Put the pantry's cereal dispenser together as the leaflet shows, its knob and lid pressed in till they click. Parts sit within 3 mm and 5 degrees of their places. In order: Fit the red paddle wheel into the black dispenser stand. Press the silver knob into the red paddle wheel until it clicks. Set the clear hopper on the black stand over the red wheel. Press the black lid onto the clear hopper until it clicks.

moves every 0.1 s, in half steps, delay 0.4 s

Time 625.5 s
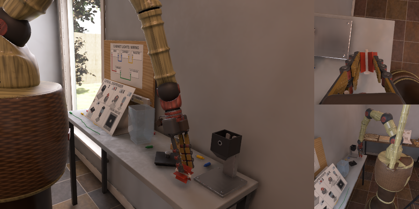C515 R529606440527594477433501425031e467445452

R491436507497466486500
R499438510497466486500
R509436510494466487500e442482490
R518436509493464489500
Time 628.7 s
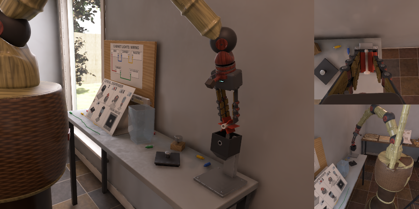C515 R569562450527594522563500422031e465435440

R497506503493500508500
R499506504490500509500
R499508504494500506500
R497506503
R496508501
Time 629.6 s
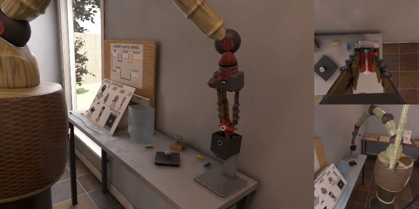C515 R569566451521596517563500423031e468438442

R497506501
R496506501
R496508501
R496496501
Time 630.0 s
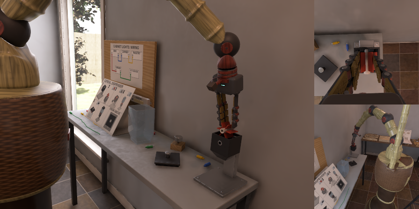C515 R569568451521596517563500422031e468440442

R496494501
R496494501
hold
hold
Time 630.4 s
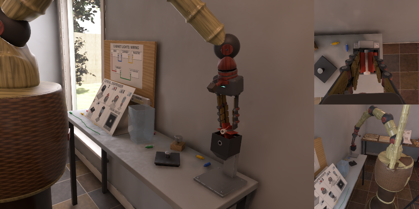C515 R569569451522596517563499422032e469441442

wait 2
R497492501
R497490501
R494492500
R492496499
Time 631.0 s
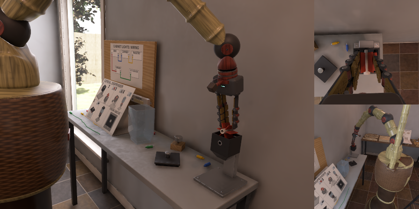C515 R569569451521596517563500422031e469440442

R494498498
R498500499
R499504502
R497506501
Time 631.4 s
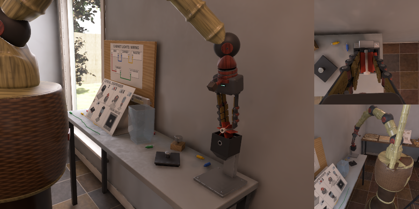C515 R569568451521596517563500423031e468440442

R496506501
R494508500
R497496501
hold
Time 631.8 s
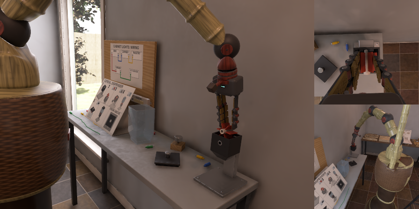C515 R569569451521596517563500422031e469440442

hold
hold
hold
hold
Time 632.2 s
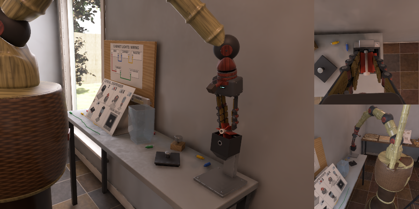C515 R569569451521596517563500422031e469441442

hold
R497494501
R497492501
R496492501
R496496501
R496502501
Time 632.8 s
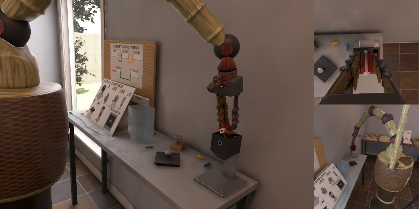C515 R569569451521596517563500422031e469440442

R498506499
R498508499
R497508501
R496510501
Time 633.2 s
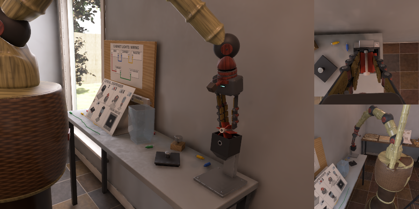C515 R569569451521596517563500422031e469440442

R496496501
hold
hold
hold
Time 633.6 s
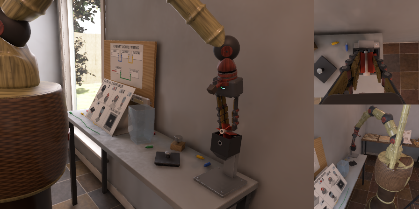C515 R569570451521596517563499422031e469441442

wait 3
R496494501
R496492501
hold
hold
R497500501
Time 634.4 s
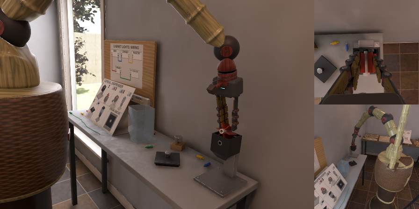C515 R569570451521596517563500422031e469441442

R497504501
R497508501
R497510501
R497496501
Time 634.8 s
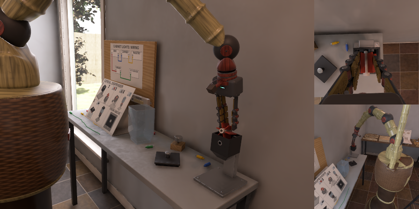C515 R569570451521596517563500423031e469441442

hold
hold
hold
hold
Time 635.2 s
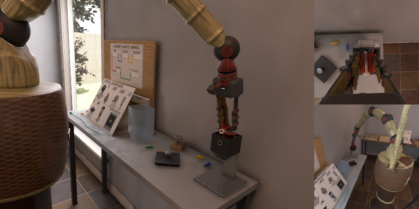C515 R569570451521596517563500422031e470442442

hold
R496492499501500498500
R496488499502500494500
R494484500504500489500
R494482500506500483500
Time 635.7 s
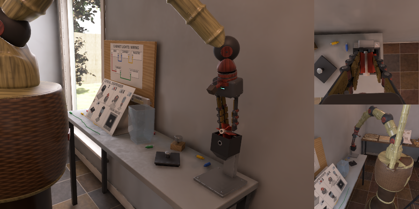C515 R569570451521596517563500422031e469441442

R492484499510498478500
R492486499511498476500
R492488497507500479500
R494490498505500485500
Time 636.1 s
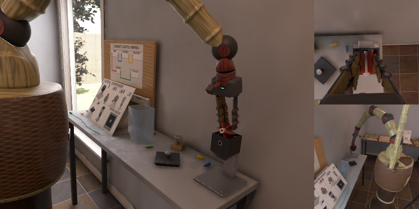C515 R569569451525595518563498422031e467439441

R498494499503500491500
R497496501
hold
hold
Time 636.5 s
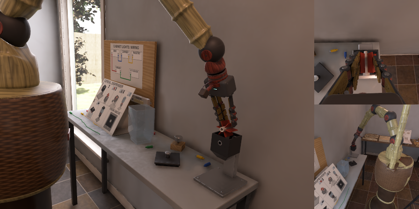C515 R568567450540589524563493423031e462435439

R496496501
hold
hold
R494494500
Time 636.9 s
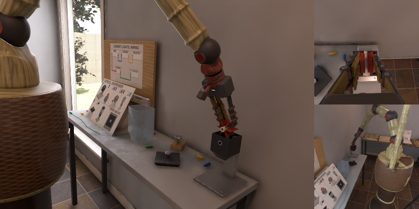C515 R568566450543587525563491422031e460436438

hold
hold
hold
hold
R499498502
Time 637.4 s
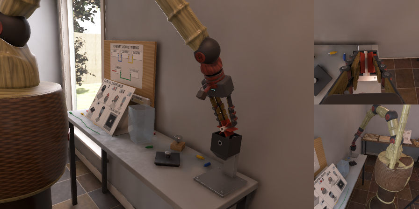C515 R567566450543587525563491422031e460435438

R501502503
R501504503
R499504502
R497504503
R495508502
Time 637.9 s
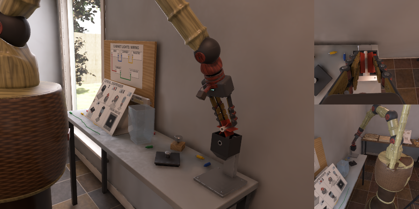C515 R568566450543587525563491422031e460435438

R496508501
R497508501
R497506501
R496506501
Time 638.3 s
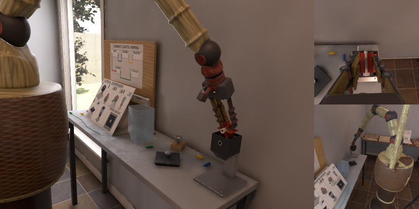C515 R568568450543587525563492422031e461437438

R496504499
R496502499
R496502501
R496504501
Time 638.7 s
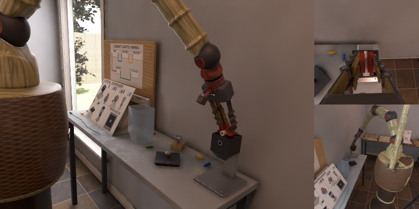C515 R568571450543587525563491423031e462438438

R496508501
R497508501
R497508501
R497506501
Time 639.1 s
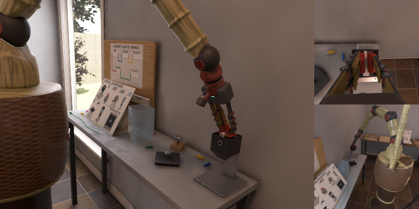C515 R568572450543587525563491422031e462439438

R495508502
R495508502
R496508501
R497506501
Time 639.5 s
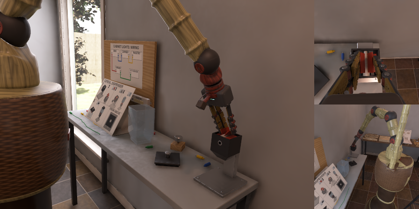C515 R568575450543587525563491422031e463441438

R497508501
R496508501
R496508501
R497506501
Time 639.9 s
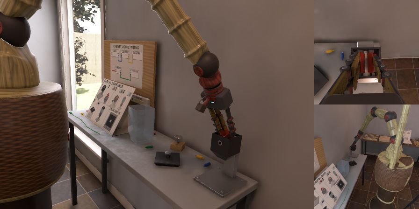C515 R568577450543587525563491422031e463443438

R497508501
R496496501
hold
hold
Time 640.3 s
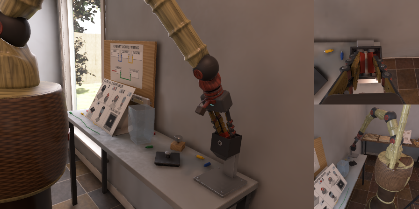C515 R568579450543587525563492422031e464445438

hold
hold
hold
R497496501500500500510
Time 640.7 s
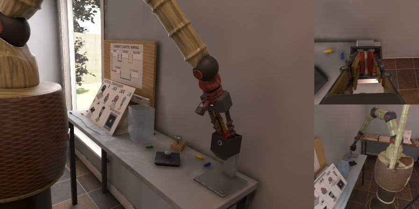C515 R568579450543587525563491422031e464445438

R497496501500500500506
hold
hold
hold
hold
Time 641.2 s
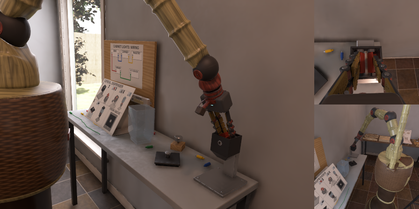C515 R568579450543587525563492422031e464445438

hold
hold
R496474501
R495450502500500500527
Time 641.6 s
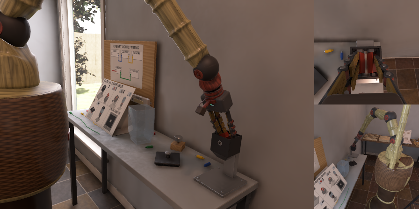C515 R568579450543587525563492422037e464445438

R494424504499500502500
R487420512499502504500
R473424528498508512500
R453440549497512520500
R436466564496514524500
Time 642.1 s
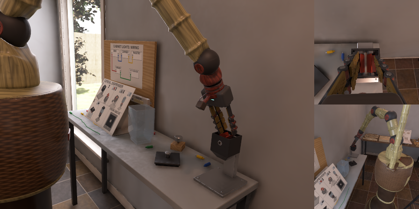C515 R568573450543587525563492422037e462441438

R426492575493514525500
R423510579494512523500
R425520577496512518500
R426528575498510512500
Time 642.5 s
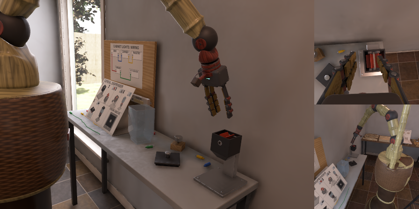C515 R561559458536591522558497419056e457428442

R427532574500510506500
R429534574500510500500
R431536573501510496500
R436540573503508492500
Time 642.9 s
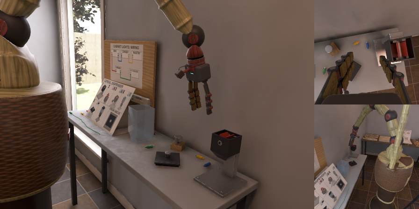C515 R545562474524596515550501413064e454423453

R441542570504508489500
R451538559505508487500
R465532545505506487500
R471530539505506487500
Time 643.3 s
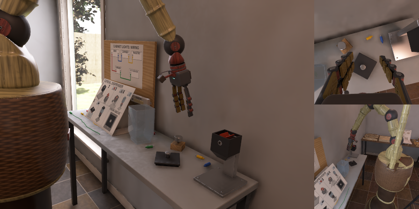C515 R531570491526596514543501410064e450422463

R472536543506508483500
R472554556506510479500
R478568560508510477500
R496574554509510480500
